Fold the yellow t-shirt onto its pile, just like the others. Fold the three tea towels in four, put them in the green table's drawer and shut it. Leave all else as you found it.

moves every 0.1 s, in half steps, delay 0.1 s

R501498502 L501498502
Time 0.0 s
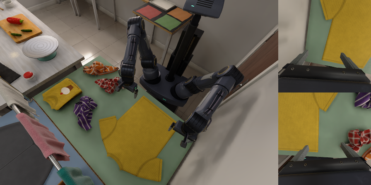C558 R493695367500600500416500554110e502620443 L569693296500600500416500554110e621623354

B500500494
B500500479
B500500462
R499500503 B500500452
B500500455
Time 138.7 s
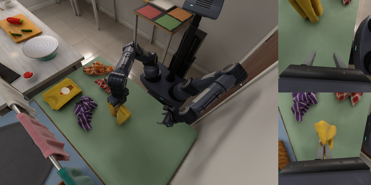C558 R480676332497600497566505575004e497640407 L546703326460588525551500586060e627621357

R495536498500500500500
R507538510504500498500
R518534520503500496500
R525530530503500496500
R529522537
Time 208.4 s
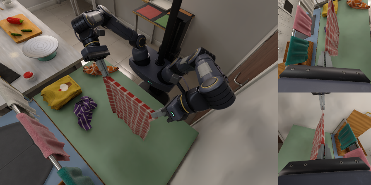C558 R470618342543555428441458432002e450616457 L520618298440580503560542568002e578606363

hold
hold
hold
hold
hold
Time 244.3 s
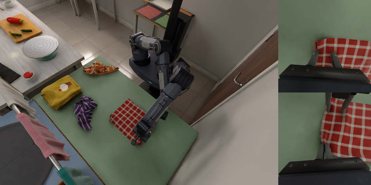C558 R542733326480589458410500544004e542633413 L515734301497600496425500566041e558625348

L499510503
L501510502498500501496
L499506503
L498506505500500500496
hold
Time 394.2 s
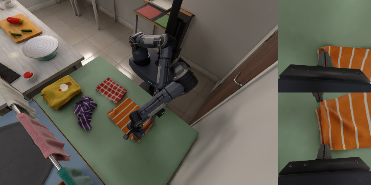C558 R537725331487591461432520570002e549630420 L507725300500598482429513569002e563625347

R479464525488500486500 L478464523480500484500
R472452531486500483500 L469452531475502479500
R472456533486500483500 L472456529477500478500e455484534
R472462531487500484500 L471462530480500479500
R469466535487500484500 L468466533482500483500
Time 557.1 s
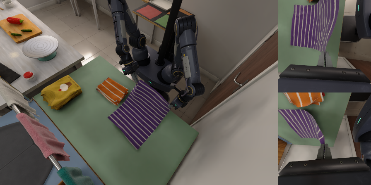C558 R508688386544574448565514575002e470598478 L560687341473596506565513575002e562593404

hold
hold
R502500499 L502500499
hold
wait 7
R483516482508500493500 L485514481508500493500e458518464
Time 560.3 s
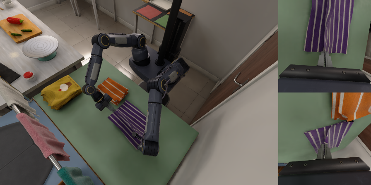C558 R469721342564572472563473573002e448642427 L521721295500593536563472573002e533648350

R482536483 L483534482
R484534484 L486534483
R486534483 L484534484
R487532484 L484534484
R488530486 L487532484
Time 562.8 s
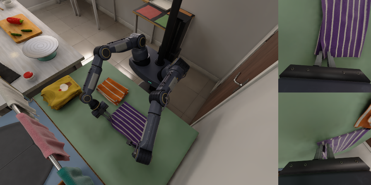C558 R463732334562572469564476573022e449656420 L514732287497594534564476573022e538663342

R492498493494500506500 L493498492494500506500
R485496485488500511500 L486496487489500508500
R480492479483500514500 L481494481484500513500
R480492479483500514500 L480490479481500515500
R479486482483500514500 L482484480481500515500
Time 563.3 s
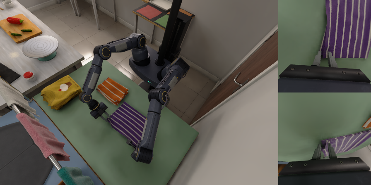C558 R458731330555574461565491575022e449655420 L510731282488597522565491575022e537659344

R481474485484500516500 L485472481483500514500
R484460491485502515504 L491460484485500515504e505458509
R490448499484502513500 L498450492484500513500
R497442511487500509506 L505444502488500511506
R501442522492500507500 L515442510492500507500
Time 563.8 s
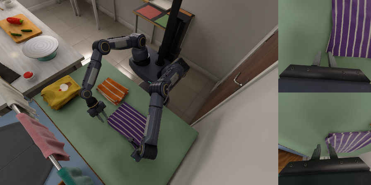C558 R455722328547574452566507575028e448645426 L509721280477597511565507575022e536646349

R507444526496500505500 L522444515496500505508
R513444529496500505500 L525444521495500503500
R515444533496500505503 L524444523495500503500
R514446534495500503500 L524444523495500503500
R511458528496500502500 L519456519497500504500
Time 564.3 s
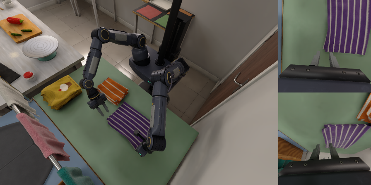C558 R458708336544574449565513574031e449631435 L515708284474596506565513575030e537631356

R506478515 L511478512
hold
hold
hold
hold
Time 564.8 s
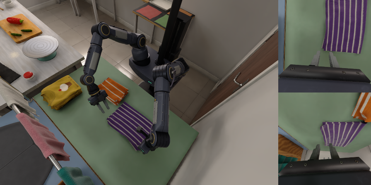C558 R458705337544574448565514574031e449629437 L516705285473596506565513575030e538628358

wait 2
L495502503500502504500
L487508505501502511500
L480512509503502514500
L472514511504502520500
L465516512504504525500
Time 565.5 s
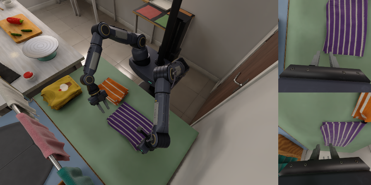C558 R458705337544574448565514574031e449629437 L512707286464593509565518574030e539629356

L459518513506502531500
L455516513506502536500
L449514514504500541500
L445508512503498544500
L444502510502494546500e531510474
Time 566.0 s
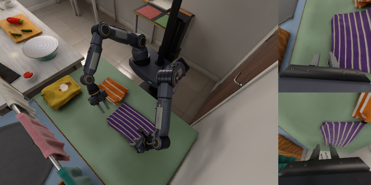C558 R458705337544574448565514574031e449629437 L499712289436576512556535575030e544631351

L444496505503490548500e535510472
L445488500503484551500e535512472
L451480493501480552500e535514472
L457474487501474552500e539514472
L464468479500468550500e544514472
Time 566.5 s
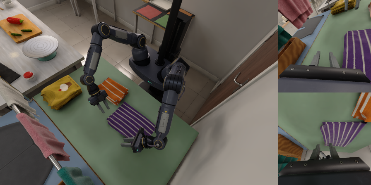C558 R458705337544574448565514574031e449629437 L486709288409541501525553581030e553633345

L472466474503464548500e545516473
L483464468506460545500e547518474
L493466463508456539500e550516475
L502468462509454534500e552514479
L512472464513454529500e555516479
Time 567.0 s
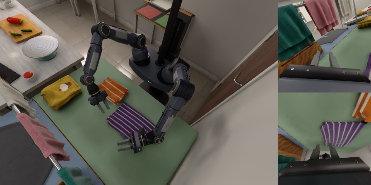C558 R458705337544574448565514574031e449629437 L482701279406506467474549583030e566636339

L520480469520454524500e554516482
L523484476525456521500e558514485
L522488486529460516500e559516486
L520492496531466511500e558514489
L514492504534476500500e557506496
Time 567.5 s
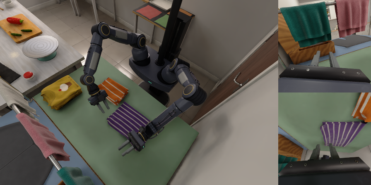C558 R458705337544574448565514574031e449629437 L487697273423503436439524575030e581639335

L502492508529492482500e546490505
L492494507519510467500e526474513
L490498503512520459500e505464518
L497504499508522457500e495468516
L506512499509522454500
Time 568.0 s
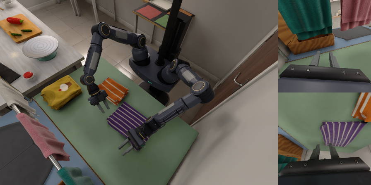C558 R458705337544574448565514574031e449629437 L486697274425534443450526582030e587633339

L517526502512520455500
L524540503516516455500
L529552507521514455500
L533556510522512456500e461496503
L539554513523510458500e458500502
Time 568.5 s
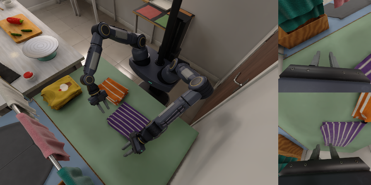C558 R458705337544574448565514574031e449629437 L492708274438569462474528592030e582629341

L541544517523508463500e462502500
L542536518523508463500e462504502
L542526518521506464500e462504502
L539516518519506467500e465504503
L539508518518504470500e467502502
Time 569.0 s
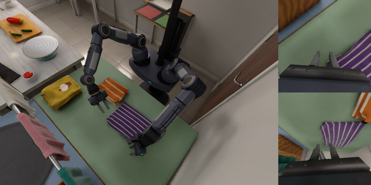C558 R458705337544574448565514574031e449629437 L502717278462590480487516598030e573629341

L537504518517504473500e470502503
L533500519514504476500e472504504
L529496516514504479500e477506503
L525492516512502480500e477504503
L522490515509502484500e480504502
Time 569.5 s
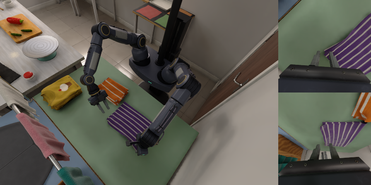C558 R458705337544574448565514574031e449629437 L510717282481598494492505600030e567629343

L518492513507502487500e485504501
L515492510506500490500e487504500
L511492508505500493500e488504499
L506494506
L504498503501500497500
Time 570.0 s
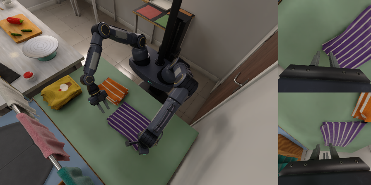C558 R458705337544574448565514574031e449629437 L514715284489599499493500600030e565629343

L502498504
hold
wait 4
L500498500
hold
hold
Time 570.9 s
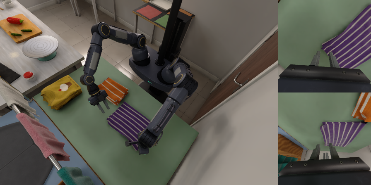C558 R458705337544574448565514574031e449629437 L514715284490599499493500600030e564629343

R505498504499498503500
R516502512499492514500 L501502502
R528506519500484525500 L501504502
R535506522499480532500 L501506502
R536506524500480534500 L501506502
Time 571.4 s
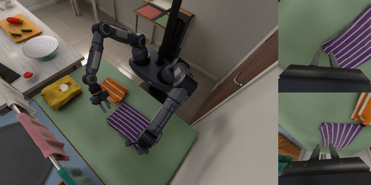C558 R462706339538578451558521579031e453624438 L514716284490599499493500600030e564630343

R536506524500480534500 L501508502
R535508522502480533500e537470496 L501506502
R535506522500480534500 L501506502
R535506522500480534500 L501506502
R533506523500480534500 L502506504
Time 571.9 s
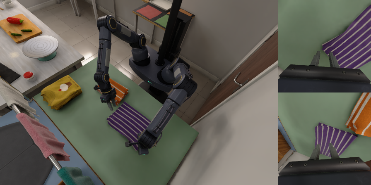C558 R471708345521587456534535587031e463615437 L514718284490599499493500600030e564631342

R535506522502480533503 L501506502
R535506522502480533500 L501506502
R534504520500480534500 L501506502
R536504519500480534500 L501506502
R541504517500480534500 L499506503
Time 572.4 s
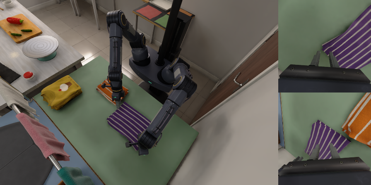C558 R479710350502591459506541591034e480607435 L514720284490599499493500600030e564632342

R548508508503478530500 L499506503501500502500
R556510499506476528500 L499506503
R565510490509474525500 L500506500
R574510485512472523500 L501506502
R576512481512470523500 L501506502
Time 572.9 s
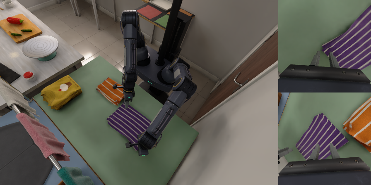C558 R493712349488591462477535591034e499606429 L514723283489599500493499600030e564633341

R578512480512470523500 L499506503
R577512479511470521500 L499504503
R579512478512470523500 L501504502
R578514476512472523500e551534463 L501506502
R576514472511472521500e548540463 L501506502
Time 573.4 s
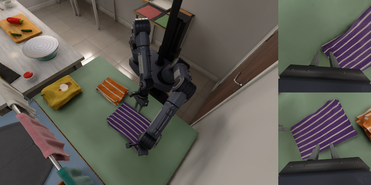C558 R513716344478592468448517584034e514612421 L514724283489599500493500600030e564634341

R575518462510476515500 L499506503
R577520454508484511500 L499506503
R578524442508488507500 L499506503
R578528437506490503500 L501506502
R574530430505492502500 L501506502
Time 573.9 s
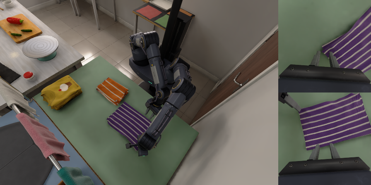C558 R533721332473592472433503575034e526629409 L514726283489599500493500600030e563635340

R571528434505494502500 L501506502
R544516460503496501500
R517504486
hold
R498496501
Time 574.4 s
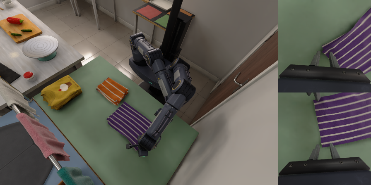C558 R545726321473593474431500572034e532643403 L514728283489599500493500600030e563635340

L499498503
hold
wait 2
R499496503
R498496505
hold
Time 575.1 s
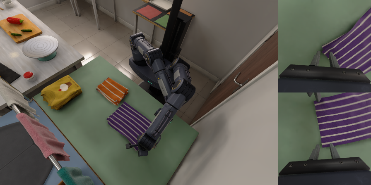C558 R545726321473593474431500572034e531643404 L514728283489599500493500600030e563635340

hold
L499498503
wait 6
R499510503 L499506503
R498522501 L499516503
R498530501 L499524503
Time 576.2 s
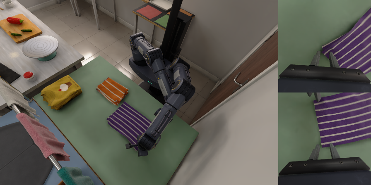C558 R544728321473593474431500572034e532644403 L514729283489599500493500600030e563636340

R498528501 L501526502
R497528504 L500524504
R496524502 L499520503
R499516503 L499512503
hold
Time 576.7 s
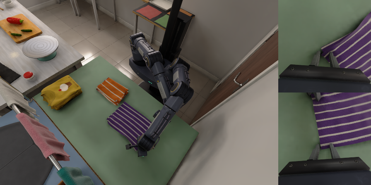C558 R544734321473593474431500572034e532647402 L514735283489599500493500600030e562639338

hold
hold
hold
R499506503502500499494 L499506503500500500496
hold
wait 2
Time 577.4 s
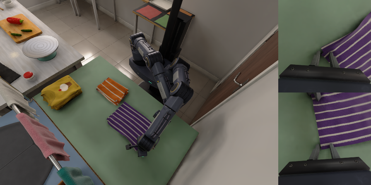C558 R544735321473593474431499572034e532648402 L514735283489599500493499600026e562639338

L501504502
hold
hold
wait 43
R502504504499500498495 L501504502497500499495
hold
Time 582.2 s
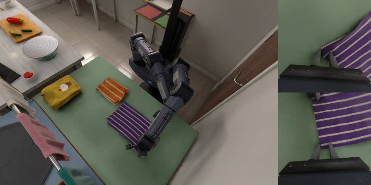C558 R544735321472593474431499572028e532648402 L514735283489599500493499600026e562639338

hold
L501506502500500500497
R501504502500500500497
hold
hold
